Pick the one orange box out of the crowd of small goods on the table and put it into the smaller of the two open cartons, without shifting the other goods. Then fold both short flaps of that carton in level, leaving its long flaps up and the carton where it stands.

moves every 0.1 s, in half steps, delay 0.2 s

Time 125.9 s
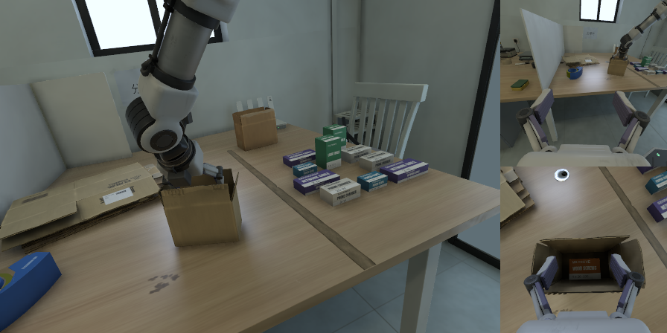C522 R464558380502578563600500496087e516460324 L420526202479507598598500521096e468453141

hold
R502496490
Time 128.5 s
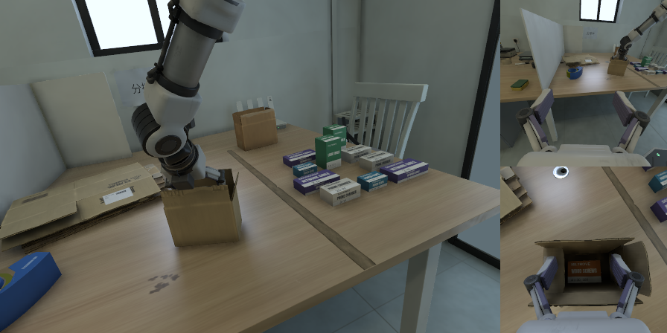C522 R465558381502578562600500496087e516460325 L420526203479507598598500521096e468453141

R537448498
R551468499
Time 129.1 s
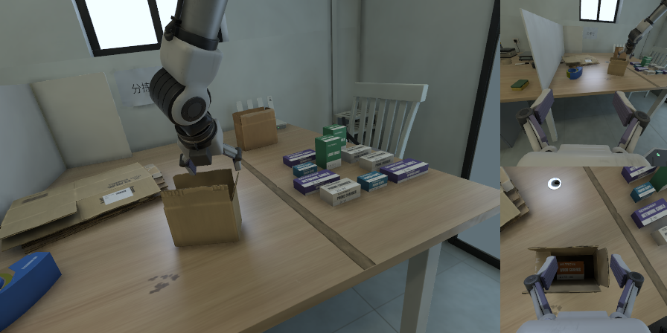C522 R477551380501578562600501497087e520445327 L420526202479507598598500521096e468453141

R483516501
R472506500
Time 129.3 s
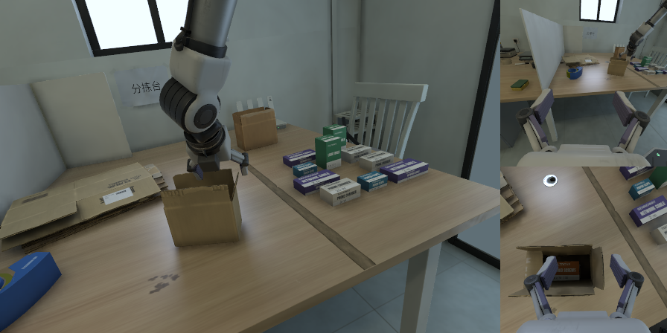C522 R477554380502578562600501496087e520448328 L420526202479507598598500521096e468453141

R467500501
R470504501
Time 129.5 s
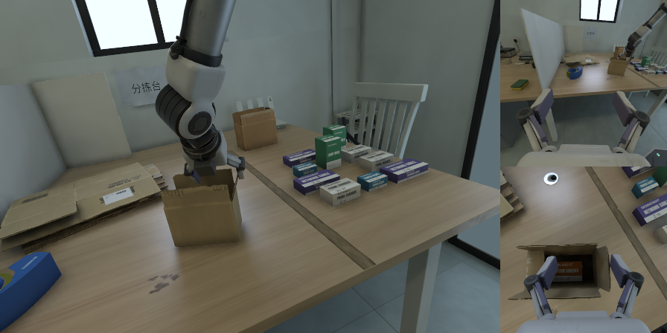C522 R474555380502578562600500496087e519450327 L420526202479507598598500521096e468453141

R470508501
R473516502
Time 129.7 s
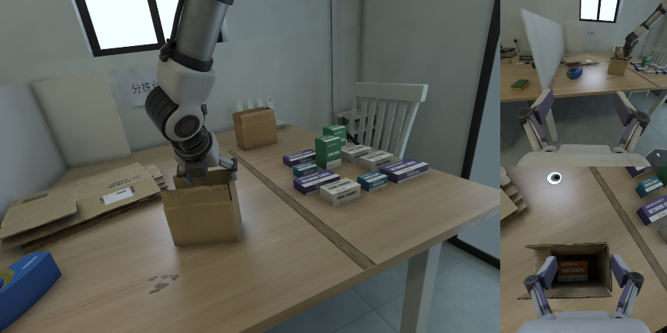C522 R470556380503578562600500496087e518453326 L420526202479507598598500521096e468453141

R478520502
R487522503
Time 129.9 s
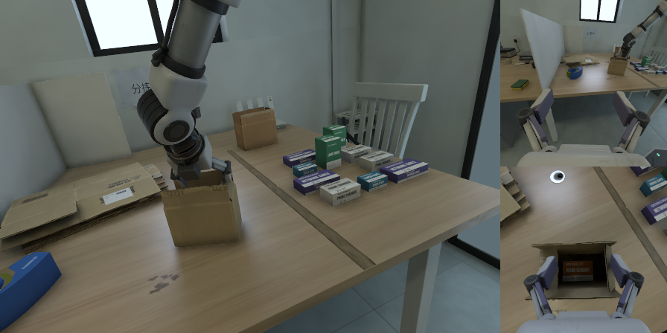C522 R466558381503578562600500496087e517457326 L420526202479507598598500521096e468453141

R493520501
R498512501
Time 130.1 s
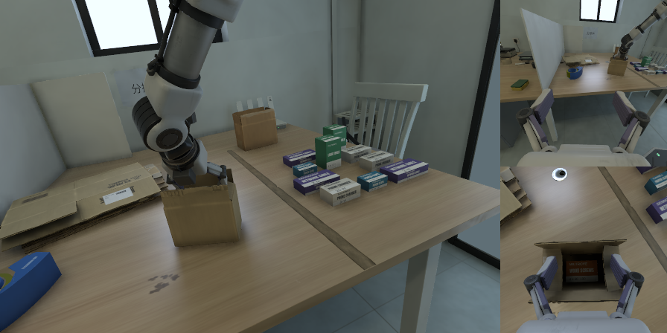C522 R465560381503578562600500496087e516461326 L420526202479507598598500521096e468453141

R503504500
hold
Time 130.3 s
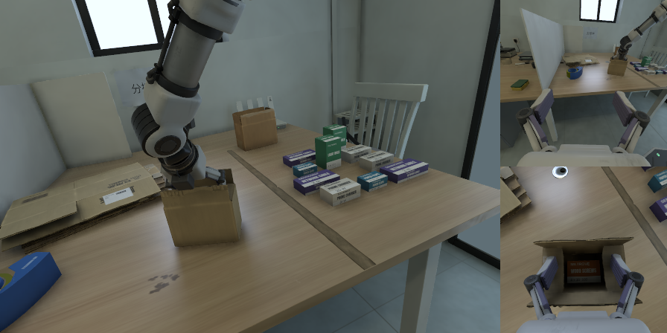C522 R464561381502578562600500496087e516463325 L420526202479507598598500521096e468453141

hold
R503468500500500500509
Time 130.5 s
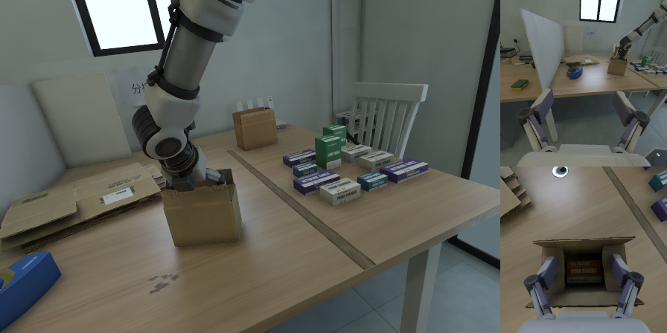C522 R464561381502578562600500496087e516463325 L420526202479507598598500521096e468453141

R503438500
R510416497
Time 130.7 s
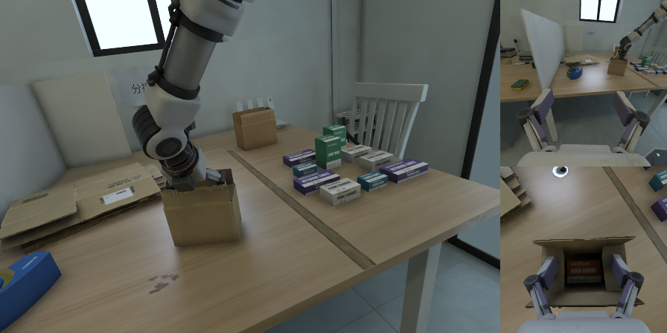C522 R464559381502578562600500496088e516461325 L420526202479507598598500521096e468453141

R521408491
R535410479
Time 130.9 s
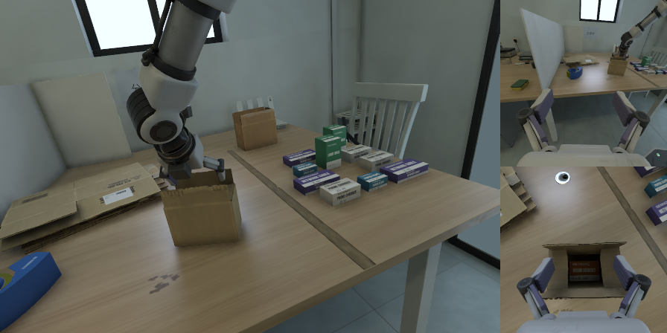C522 R465551380502578562600500496096e517453325 L420526202479507598598500521096e468453141

R547420472
R545434476
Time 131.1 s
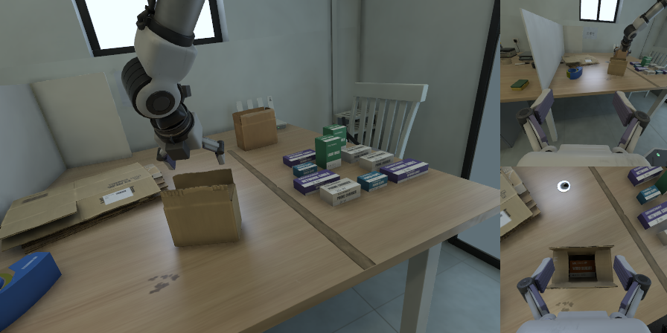C522 R468541378502578562600501497096e519442323 L420526202479507598598500521096e468453141

R537452482
R521476491
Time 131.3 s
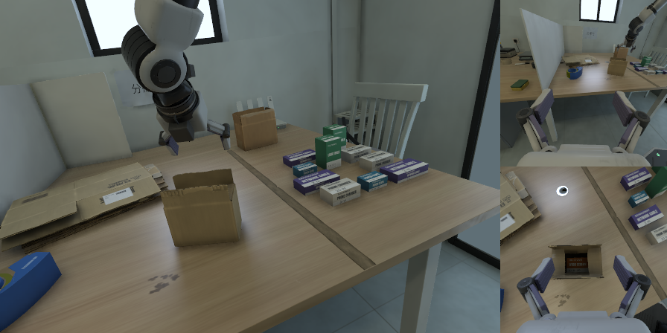C522 R473533375501578562600501497096e523433321 L420526202479507598598500521096e468453141

R509494498
hold
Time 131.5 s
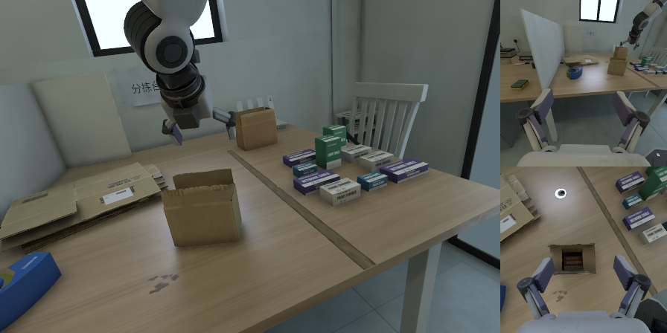C522 R475530374502578562600501497096e524429320 L420526202479507598598500521096e468453142

hold
hold
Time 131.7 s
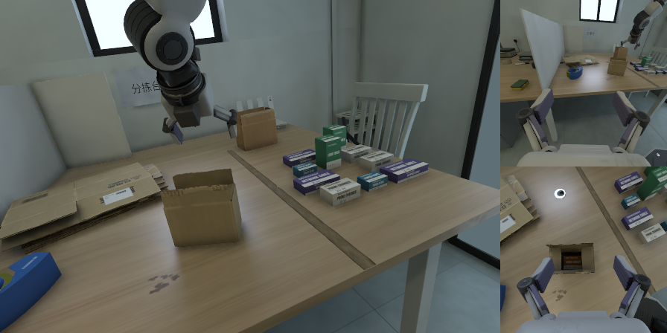C522 R475530374502578562600500496096e524429320 L420526202479507598598500521096e468453142

hold
hold
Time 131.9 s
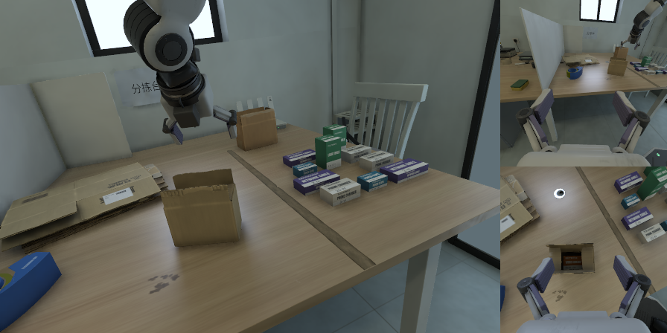C522 R475530374502578562600500496096e524429320 L420526202479507598598500521096e468453141

hold
hold
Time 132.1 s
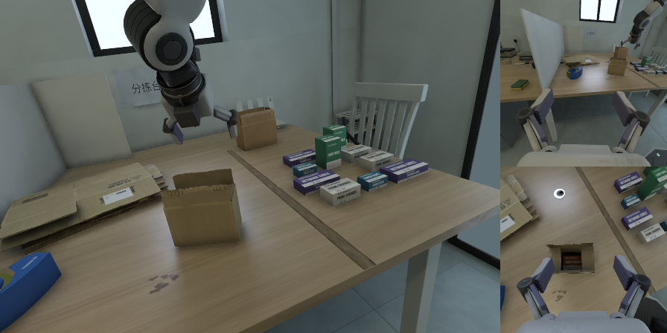C522 R475530374502578562600500496096e524429320 L420526202479507598598500521096e468453141

hold
hold
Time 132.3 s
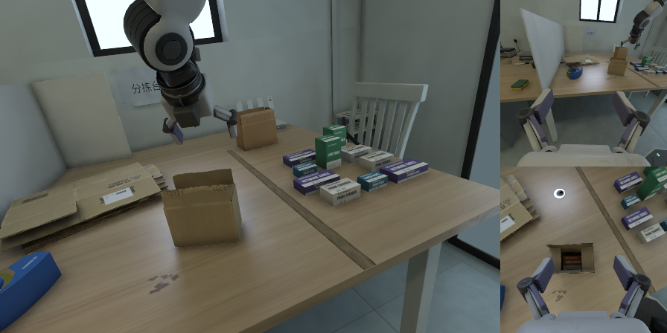C522 R475530374502578562600500496096e524429320 L420526202479507598598500521096e468453141

hold
hold
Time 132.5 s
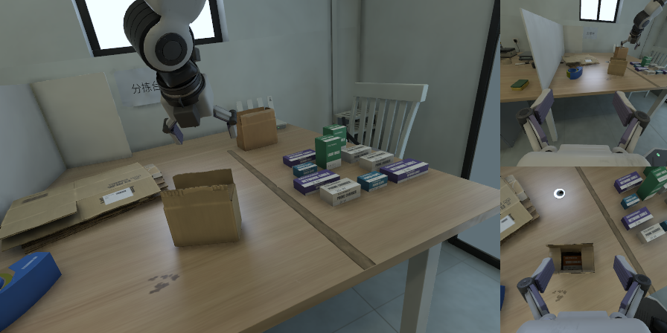C522 R475530374502578562600500496096e524429320 L420526202479507598598500521096e468453141

hold
hold
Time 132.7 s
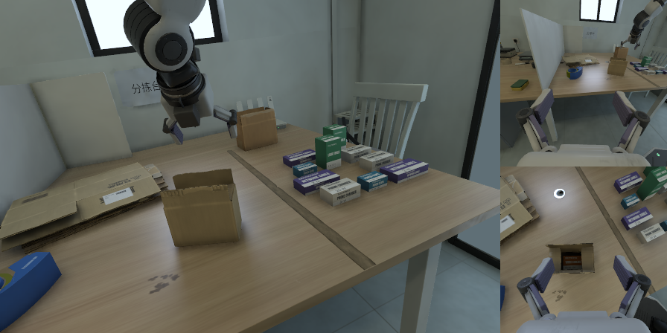C522 R475530374502578562600500496096e524429320 L420526202479507598598500521096e468453141

done
